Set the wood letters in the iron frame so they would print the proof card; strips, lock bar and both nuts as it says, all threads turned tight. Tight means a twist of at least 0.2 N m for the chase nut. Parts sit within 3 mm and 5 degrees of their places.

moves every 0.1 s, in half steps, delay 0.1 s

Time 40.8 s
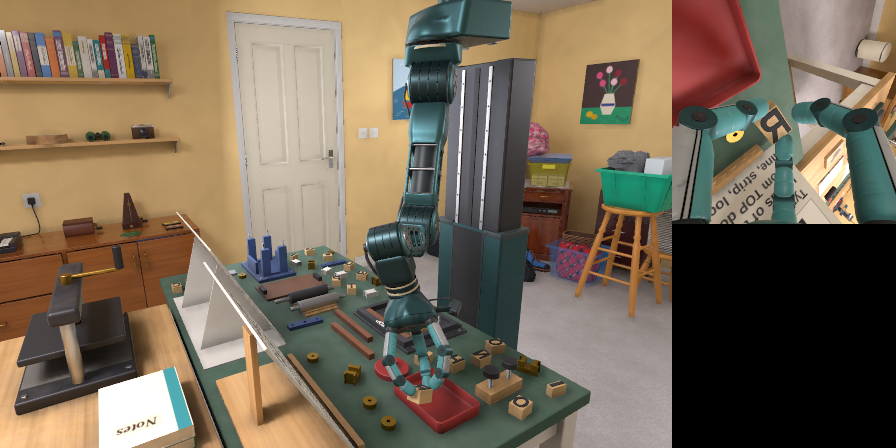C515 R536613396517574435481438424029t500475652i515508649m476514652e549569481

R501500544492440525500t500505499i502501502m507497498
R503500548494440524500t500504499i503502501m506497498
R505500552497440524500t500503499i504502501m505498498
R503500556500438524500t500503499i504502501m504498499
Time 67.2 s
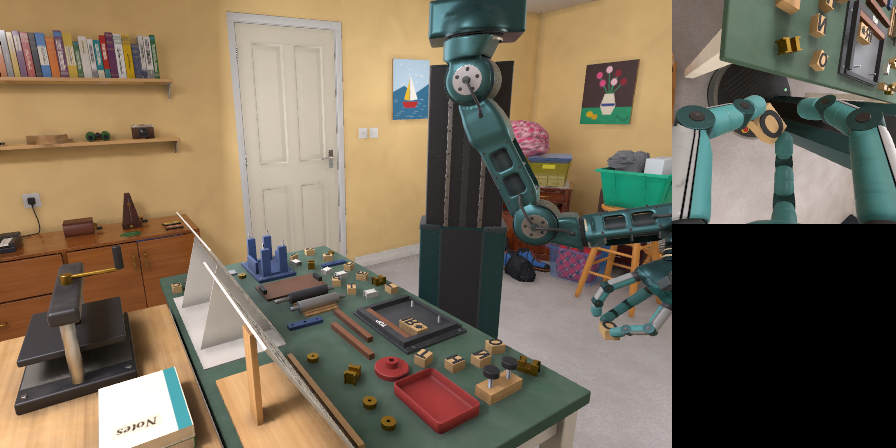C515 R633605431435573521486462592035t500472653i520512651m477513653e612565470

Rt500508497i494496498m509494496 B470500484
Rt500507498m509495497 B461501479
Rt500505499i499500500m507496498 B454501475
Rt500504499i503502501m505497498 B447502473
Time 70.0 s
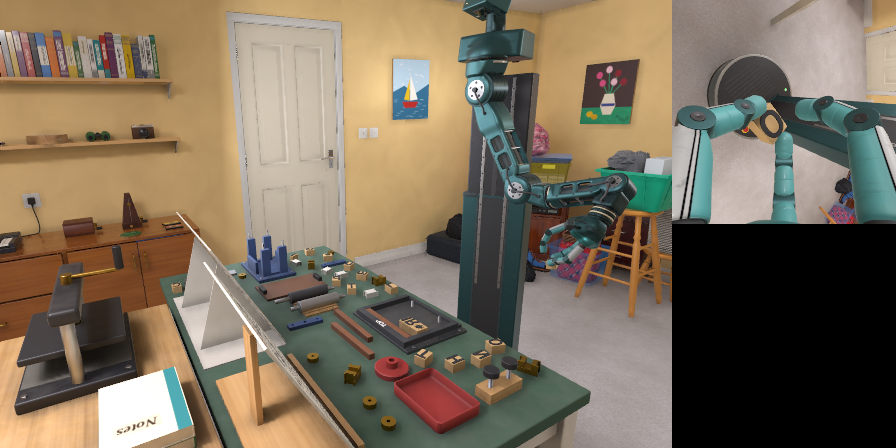C515 R652605524448573545524462589033t500473653i518510651m477513653e647565567

Rt500502499i502501501m503498499
Ri502501501
Ri502501501m503499499
hold
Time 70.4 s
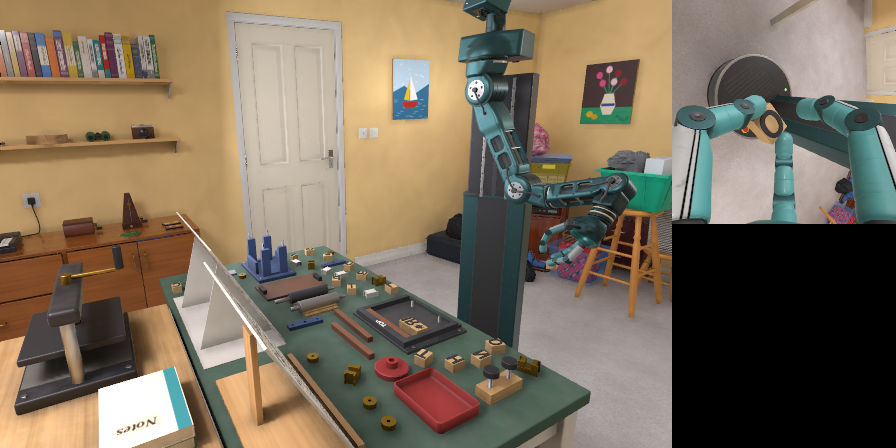C515 R651605524448573545524462589035t500472653i520511652m477514653e647565567

Ri500500499m504498499 B504500496
Rt500504499i499499499m505497498 B512500489
Ri498499499 B521500479
Rt500505498i497498499m507496497 B530499470
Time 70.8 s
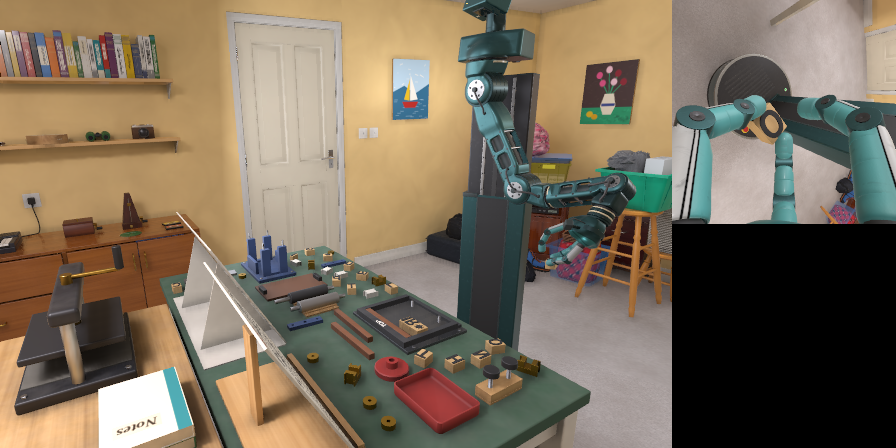C515 R650605523448573545525463589035t500472653i520511651m477513653e645565565

B538499461
Rm506497498 B546498454
R496500499 B553497447
B559497442
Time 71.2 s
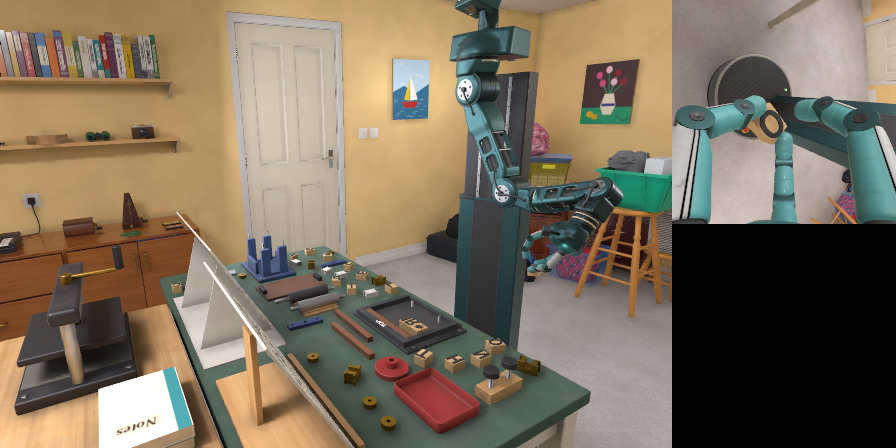C515 R626605508455573551536462585032t500473652i517510650m477513652e624565549

Rt500505499m507496498 B564496439
B568496434
B571496432
Rt500504499i501500500m505497498 B572495431
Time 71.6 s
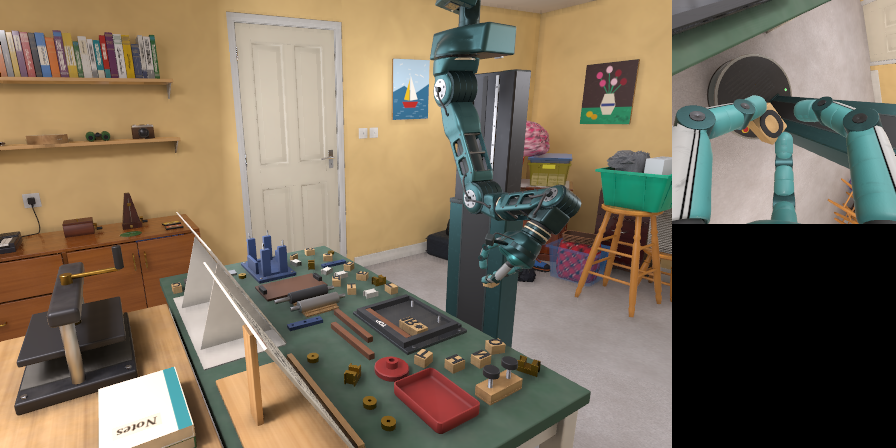C515 R593605493464573558549462578032t500473653i517510650m477513653e601565536

Ri502501501m504498499 B572495430
Rt500503499m503498499 B571495432
Ri503502501 B569496436
Rt500502499m503499499 B565496437
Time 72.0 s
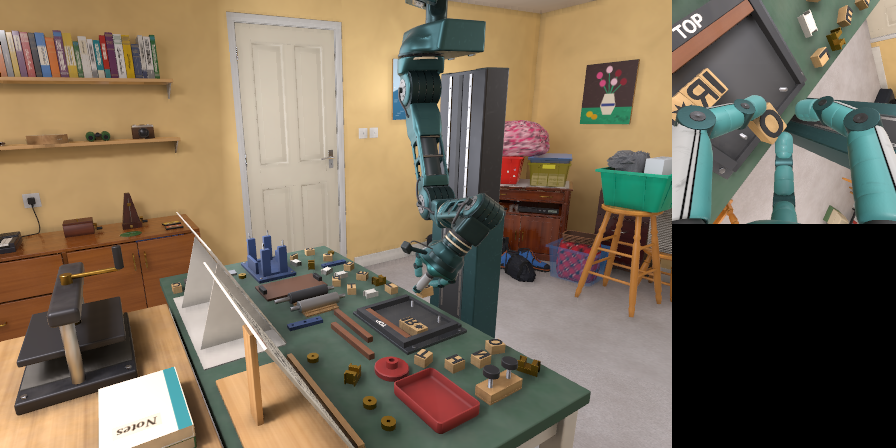C515 R542605482478573565566462565033t500472653i518511651m477513653e555565521

B560496442
Rm502499499 B555497447
Rt500504499i499499500m504498498 B548498455
Rt500505498i497498499m506496497 B540498462
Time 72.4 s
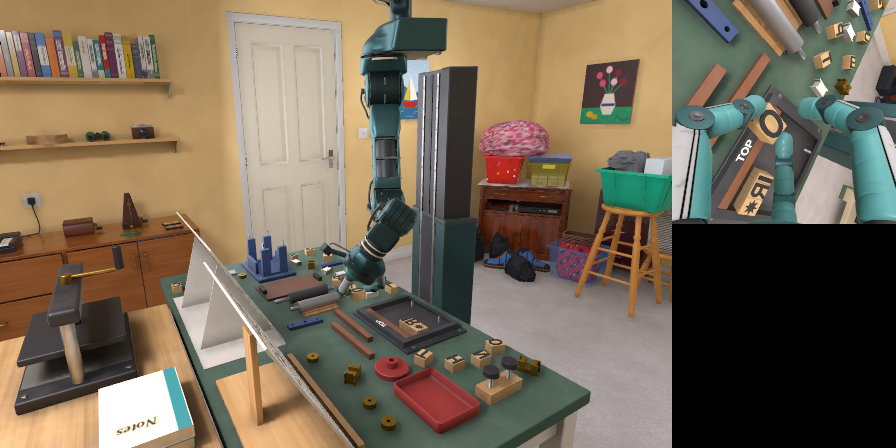C515 R504605482489573568576462553035t500472653i520512651m477513653e525565518

Rt500506498i496497498m508496497 B532498469
Ri497498499 B524499478
B515499488
R506498500m506496498
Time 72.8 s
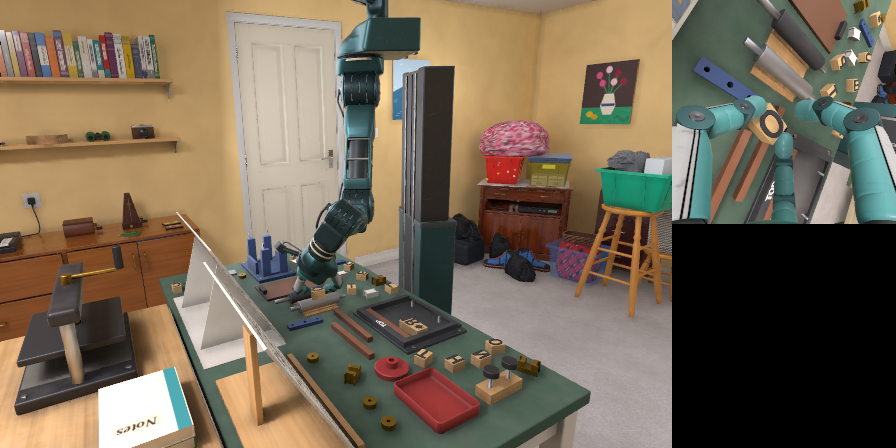C515 R486605484495573568580462547032t500473652i517510650m477513652e513565518

hold
hold
Rt500504499i501501500m505497498
hold
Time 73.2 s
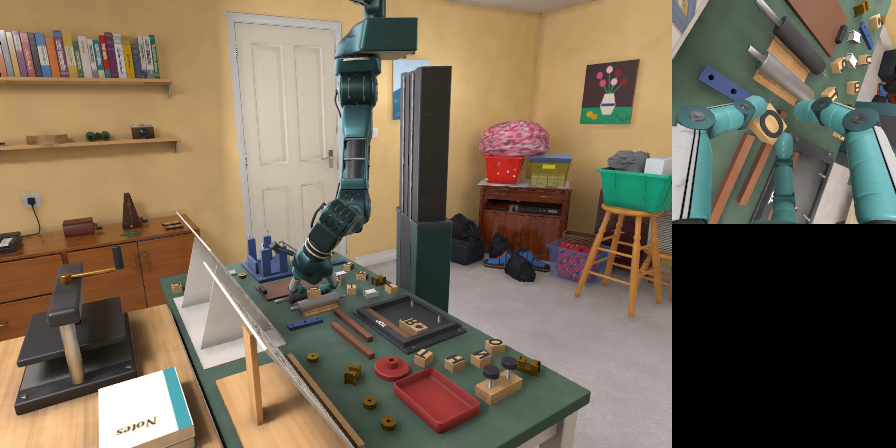C515 R485605484495573568580462546031t500473652i516510650m477513652e512565518

Ri502501501m504497499
Rt500504499
hold
Rt500503499
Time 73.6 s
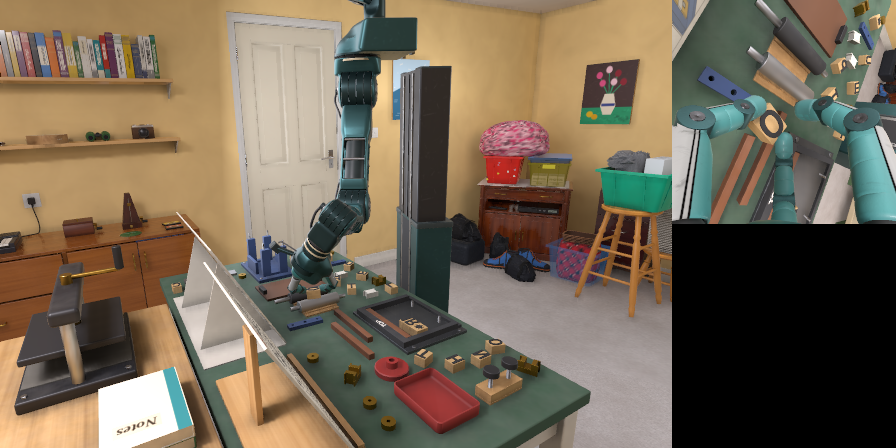C515 R484605484495573568580462546033t500473652i518510651m477513653e512565518

Ri501501500m504498498
Rt500502500i502501501m503498499 B500500500
R513504498500498500500
R536510492503494500500
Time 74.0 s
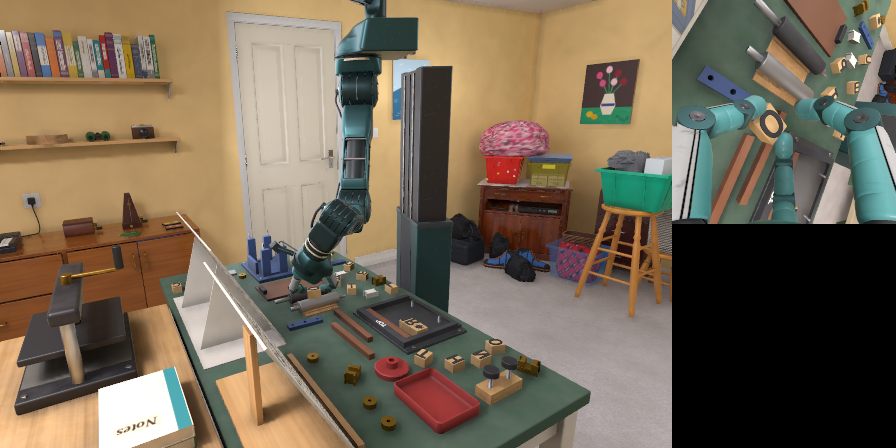C515 R484605484495573568580462546034t500472653i519511651m477513653e512565518

R566516489506488502500i501501500
R590522483506484502500t500502499m502498499
R604524483507482501500
R605524484507482501500
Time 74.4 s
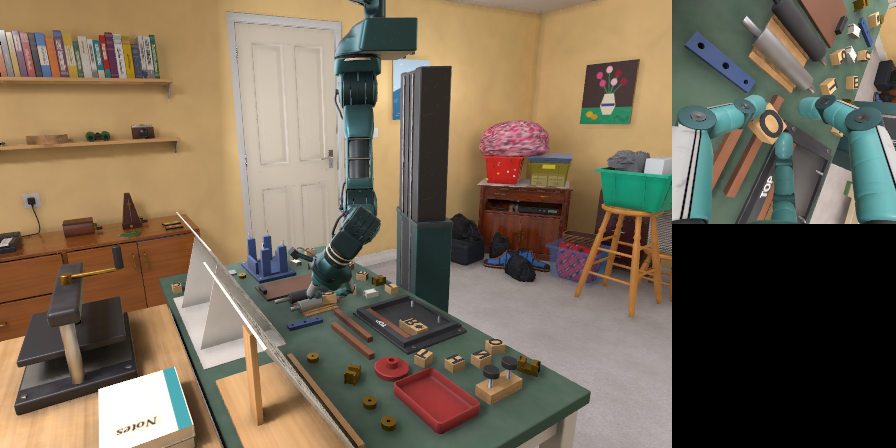C515 R496608482489571570577462551035t500472653i520512652m477513653e517565517

R604518488506482502500
R606512495503480503500
R606510504500478503500t500503499i499500500m504498499
R606512514502476504500
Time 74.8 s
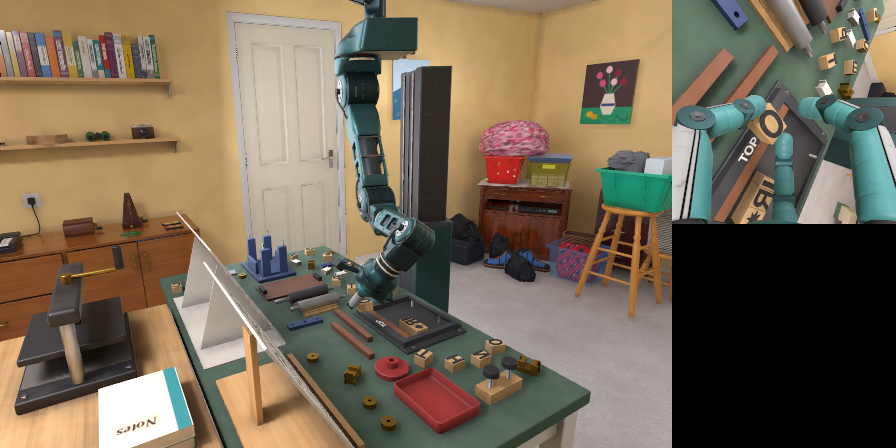C515 R519612479477567571570461560036t500472653i521512652m477514653e528562513

R589520517502478504500
R566528516502482504500
R536526511503490503500
R513512503m503498499
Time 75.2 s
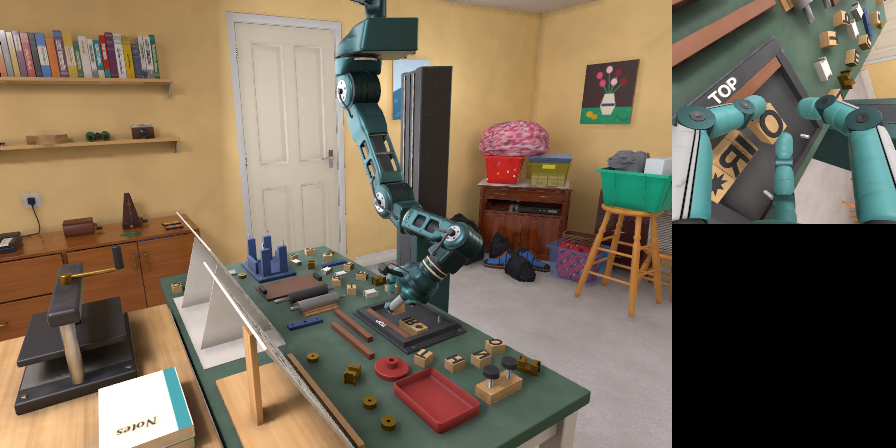C515 R538617483462564566560462571035t500472653i520512652m477513653e541560514

Rt500502499i501500500
R499500501499500499500m502498499
hold
Rm503498499
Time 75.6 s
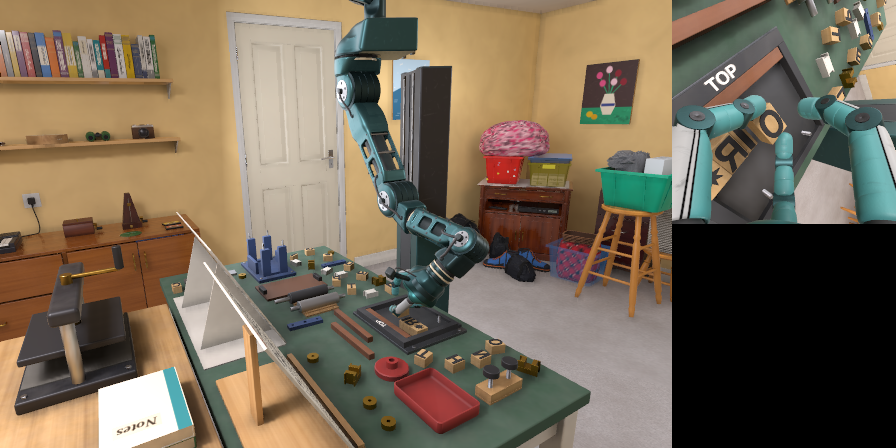C515 R539618483462564566559462571035t500472653i520512652m477513653e541560514

Rt500505499i497498499m506496498
R500502500500502500500t500506498i496497498m507496497
R499506501500504497500
R499514501i498499499
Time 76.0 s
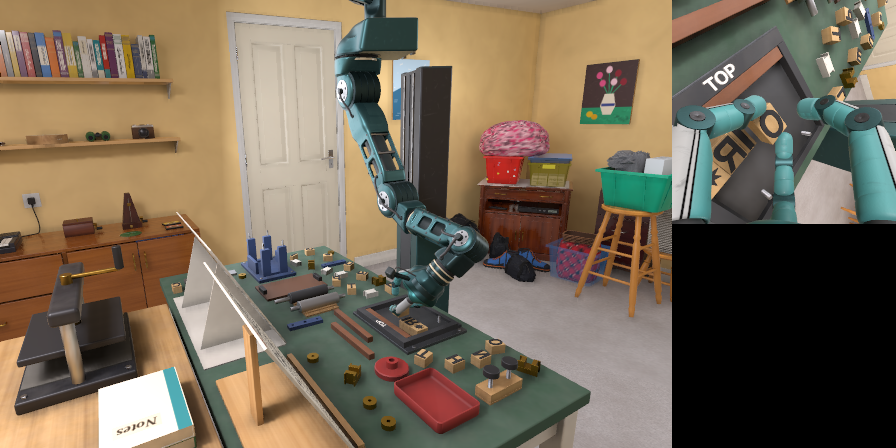C515 R539618483462564567560462571032t500473652i518510651m477513653e540560514

R500522500t500504499i501500500m505497498
R501524499t500503499i502501501m504497498
R501522499
R501516499m504497499
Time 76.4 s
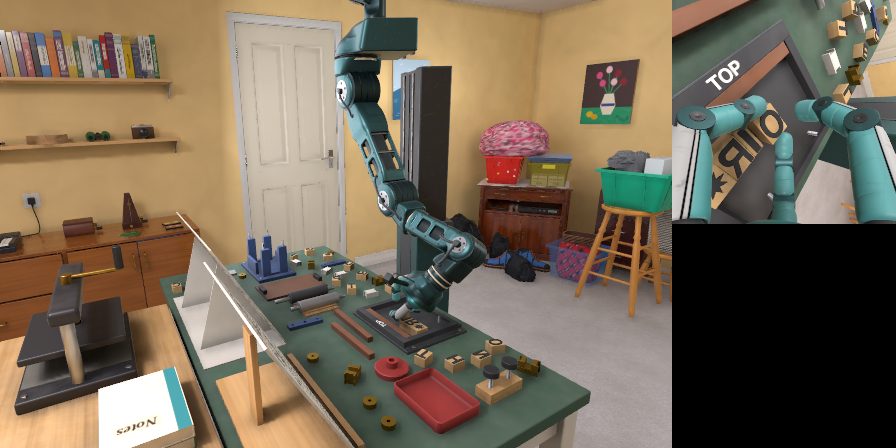C515 R539622483464565567560461570032t500473653i518510650m477513652e541559513

R503510497t500504499
R504506496t500505499i499500500m505497499
Rt500504499m506496498
R501502499m505497498
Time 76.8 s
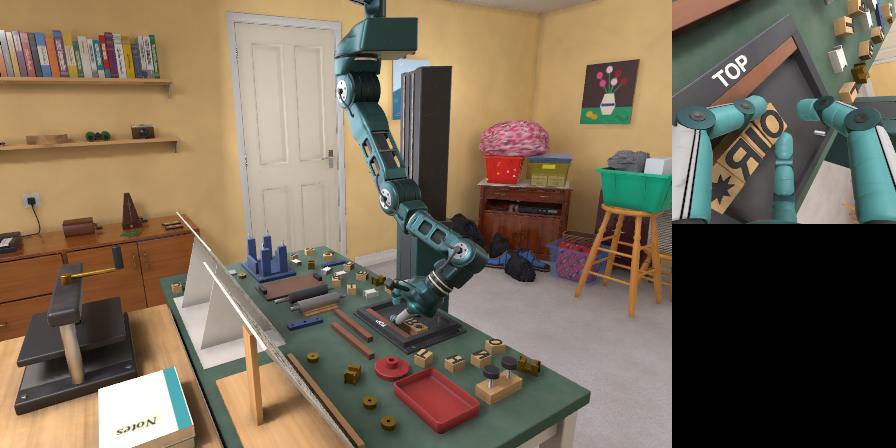C515 R539625482464565567560461570033t500473653i518511651m477513653e542557511

Rt500502499i501501500m504497498
Ri502501501m503498499
hold
hold
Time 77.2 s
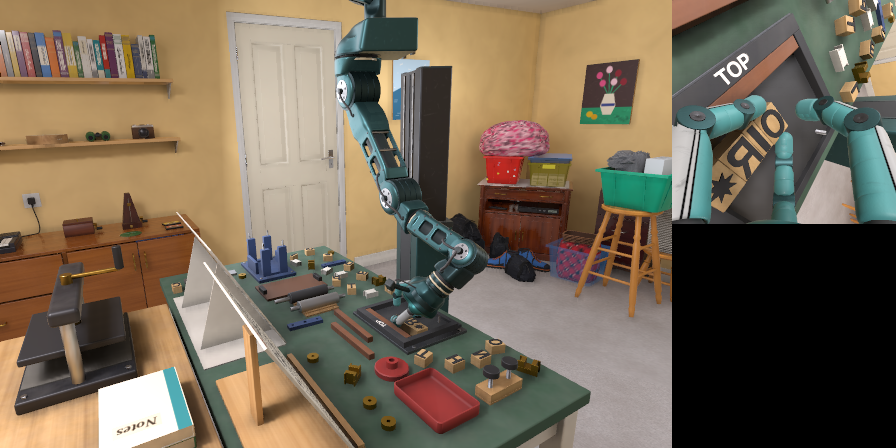C515 R539625482464565567560461570034t500472652i519511652m477513653e542557511

Rm502499499
Rt500501500m501499500
Rt500499500m499500500
Rt500498500i501501500m499501500
Rt500498500i502501500m498501500
Rt500497500i503502500m498501500
Rt500496500i504502500m497502500
Rt500498500i505503500m497502500
hold
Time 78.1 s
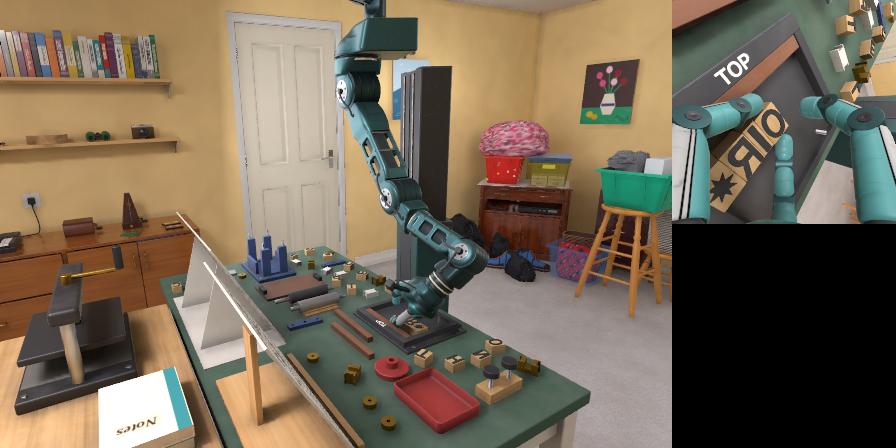C515 R539625482464565567560461570041t500468653i522513652m474515653e542557511

Ri503502500
hold
hold
R499478499
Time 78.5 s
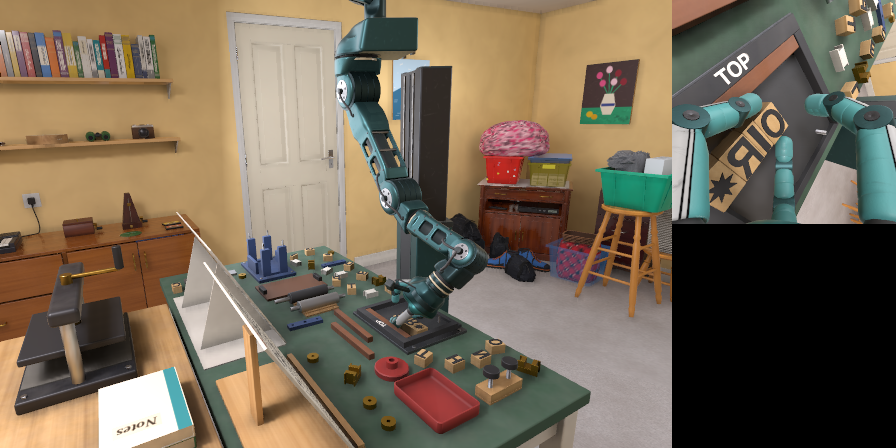C515 R539625482464565567560461570046t500468653i526515652m472516653e542557511

R496456499497502500500t500499500i501501501
R483458501486506506500
R468472503475510513500
R445480510461516519500
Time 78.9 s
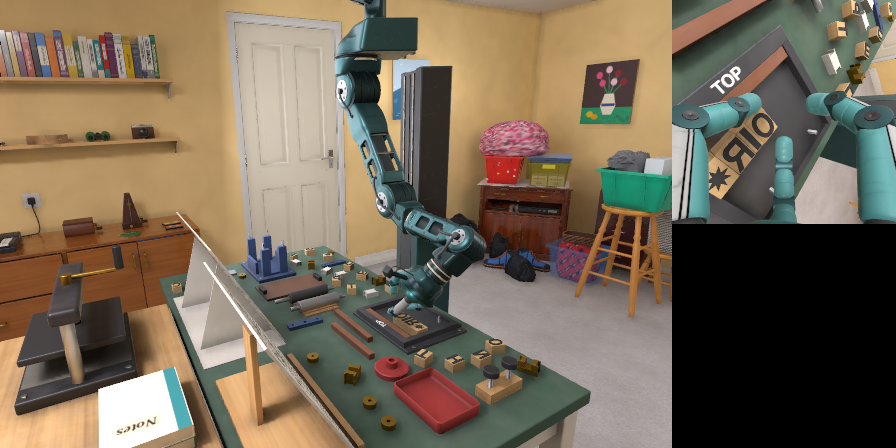C515 R537618482464569563563468571047t500467653i528516653m472516653e540560515

R427480518452522524500i501500500
R412484529448528526500
R403488537448532526500
R401492546451534526500
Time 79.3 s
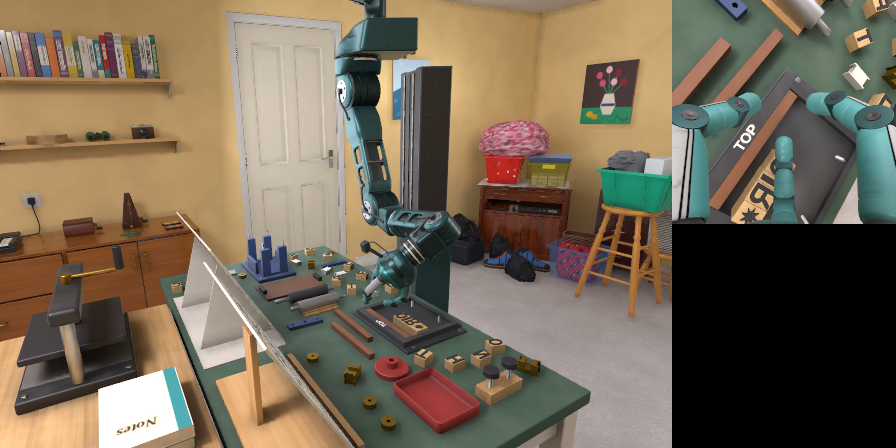C515 R522614486461581543577503564048t500467653i528516653m472516653e531569529

R401494551453538525500
R403496555455540527500
R403496558456540528500
R406494561458542527500
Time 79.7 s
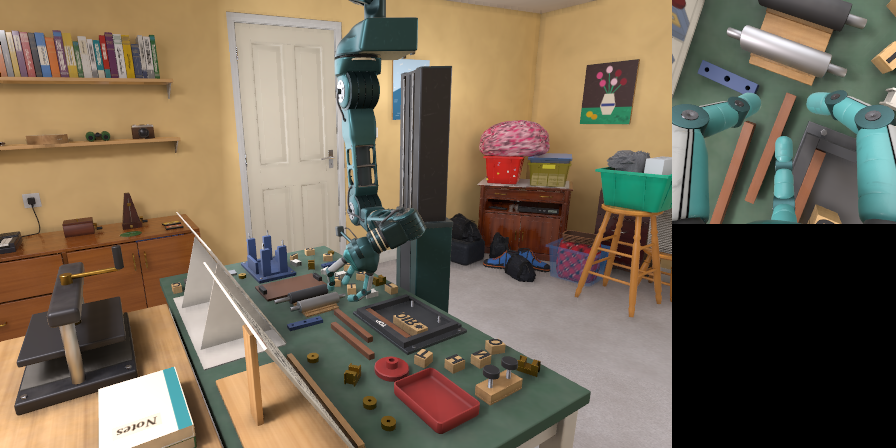C515 R498613497454586524588539529048t500467653i528516653m472516653e519574551

R409492563458544527500
R413490565458544527500
R419488564459544525500
R424486564457544524500
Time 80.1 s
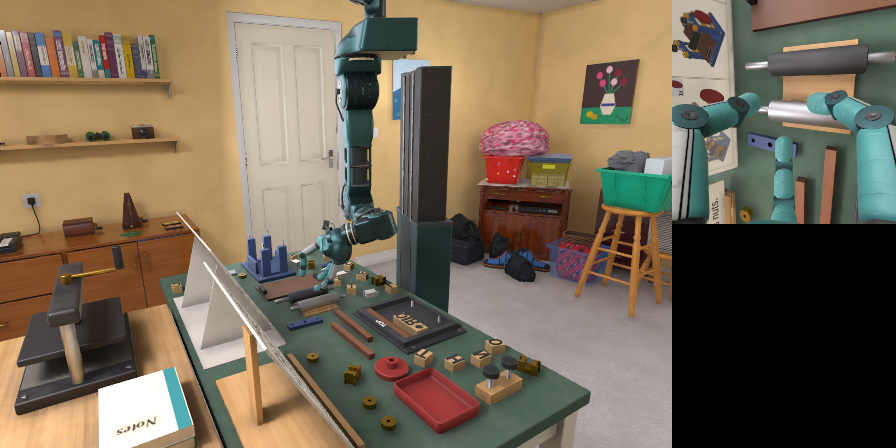C515 R480611511445583513582556486048t500467653i528516653m472516653e516574566

R429486562457544524500
R432484555459546525500
R434482551459546525500
R434482551460548524500
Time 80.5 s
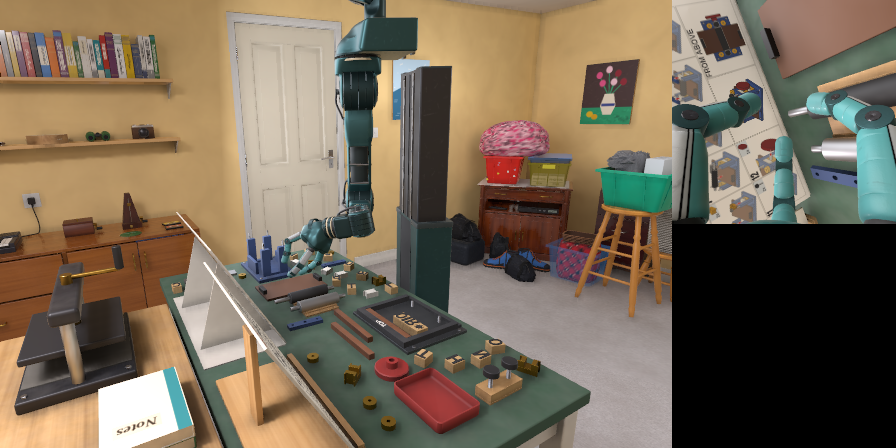C515 R467608521437577509563558449048t500467653i528516653m472516653e518573573

R432482555463548523500
R428482554464550522500
R424482553463550518500
R422484549461552514500
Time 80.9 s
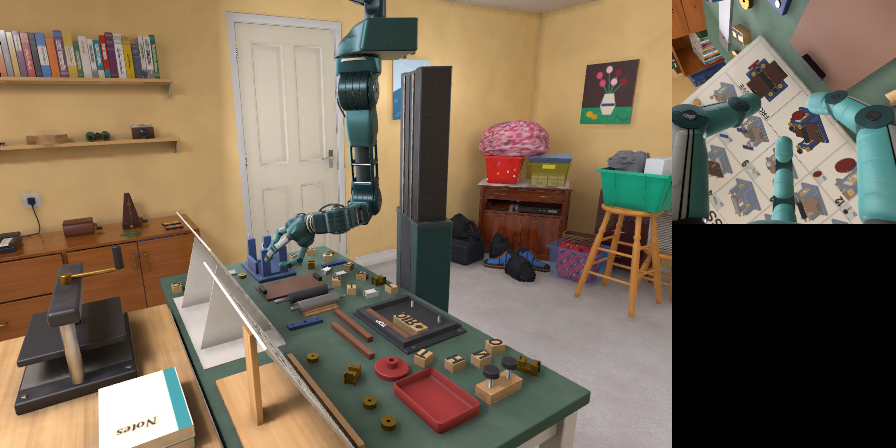C515 R452604533429569512531547417048t500467653i528516653m472516653e524573573

R425486546461552514500
R426488541461554511500
R427490537461554508500
R426494536461552508500
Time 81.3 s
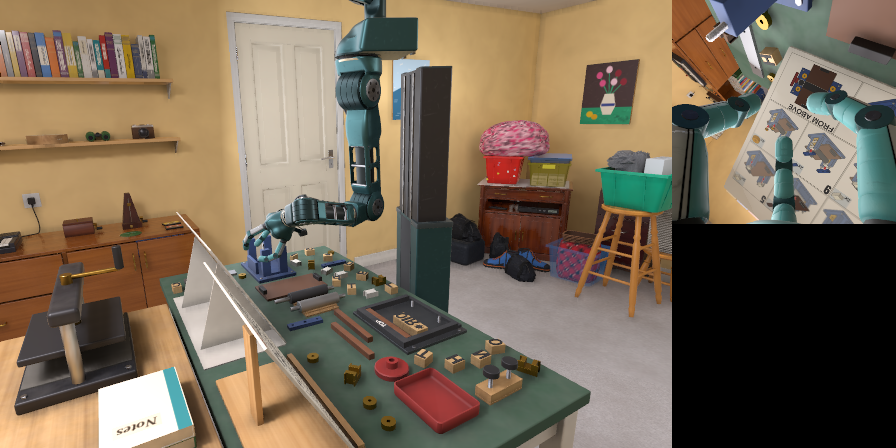C515 R434600544430568521488517402048t500467653i528516653m472516653e521574559

R427496537459550507500
R431500538455546508500
R438502536457542510500
R462502522472526507500
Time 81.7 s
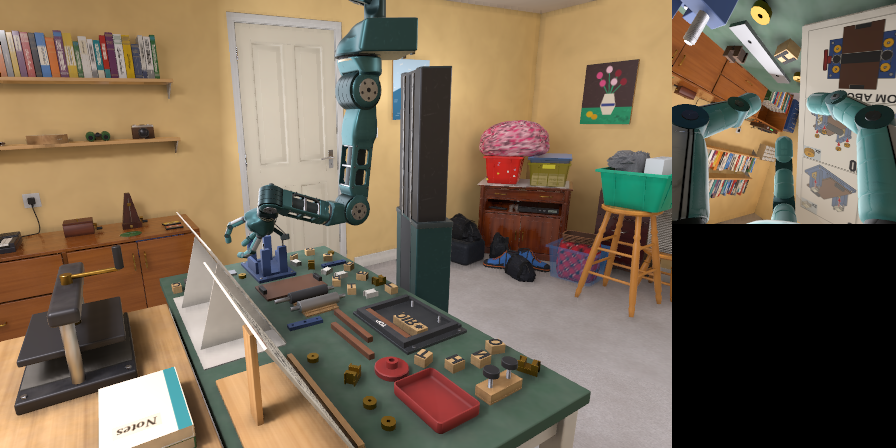C515 R420600552433570522456486411048t500467653i528516653m472516653e508574552

R486500509
R500500500
hold
hold
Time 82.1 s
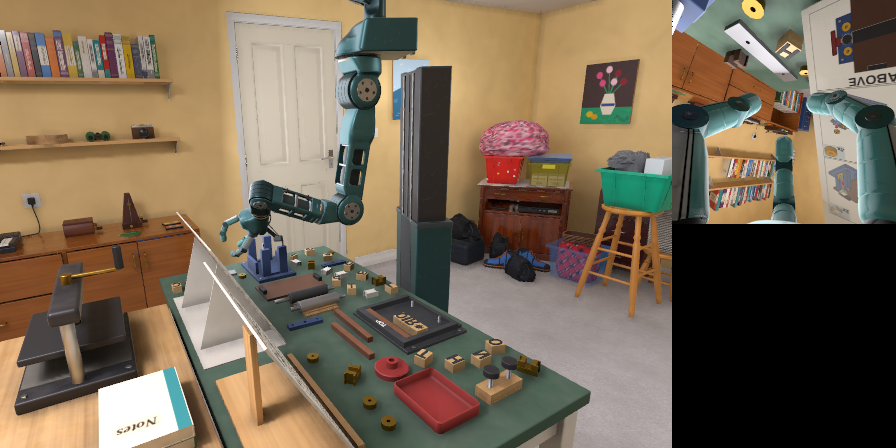C515 R418600553433571522452481414048t500467653i528516653m472516653e507574551

R500500500
R491502508490510502500
R471508520469526507500
R461512529455538514500
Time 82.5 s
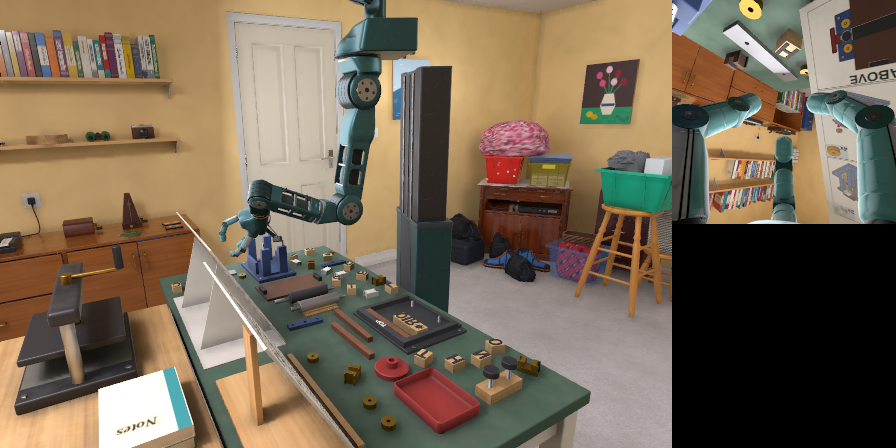C515 R416601555433571521446472421048t500467653i528516653m472516653e504573551

R462514531453542514500
R469512526453544514500
R473510521454544513500
R477510520455544514500
